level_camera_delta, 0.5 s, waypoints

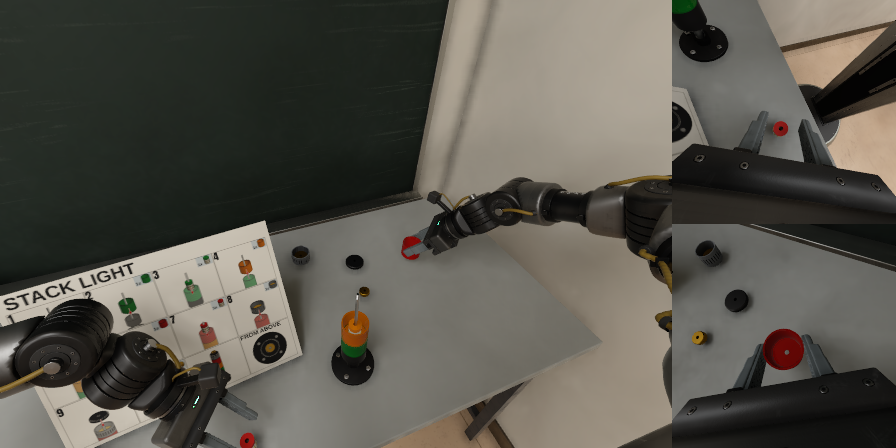R 205 601 604, -57 77 30, 47 0 89, 49. L -151 586 163, 63 77 -15, -22 0 -97, 43. Base. Head -17 41. Camera 658, 0 66 75, 100 0 0

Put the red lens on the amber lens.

R433369387500452500493 L500500500500500500500 B500500500 E500500
